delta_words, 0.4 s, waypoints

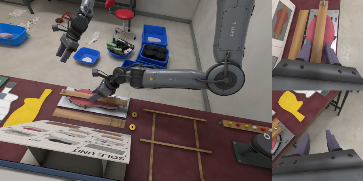R -362 534 582, -53 72 -45, -64 0 77, 47. L -153 580 370, -68 73 -7, 13 22 97, 39. Base. Camera 646, 8 81 58, 99 -10 0

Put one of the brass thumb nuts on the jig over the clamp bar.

R right 0 L right 39 up 28 near 27 tipaway 3 ccw 12 open 9 B500500500
